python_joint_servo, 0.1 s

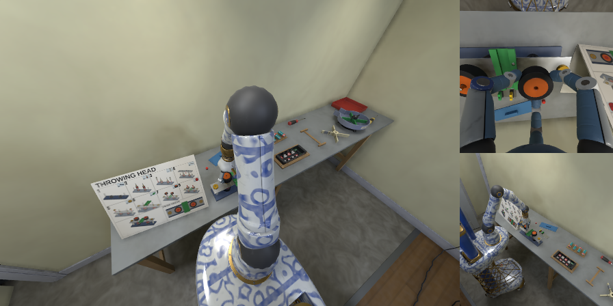R joints 15 21 -2 127 10 33 -85, 408 -84 135, 2 8 -100, 50 86 8, 52, tips 0 -35 146, 28 16 145, -30 17 146. Torso joints 579. Base. Camera 10 113 802, 59 -32 -74, -48 -88 0
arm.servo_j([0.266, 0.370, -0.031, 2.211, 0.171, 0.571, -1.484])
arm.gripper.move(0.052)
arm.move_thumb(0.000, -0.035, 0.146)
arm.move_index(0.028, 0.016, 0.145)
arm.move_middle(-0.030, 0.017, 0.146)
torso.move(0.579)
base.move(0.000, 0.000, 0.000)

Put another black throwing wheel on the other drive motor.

arm.servo_j([0.271, 0.384, -0.029, 2.215, 0.174, 0.553, -1.491])
arm.gripper.move(0.037)
arm.move_thumb(0.000, -0.024, 0.143)
arm.move_index(0.015, 0.009, 0.140)
arm.move_middle(-0.015, 0.007, 0.141)
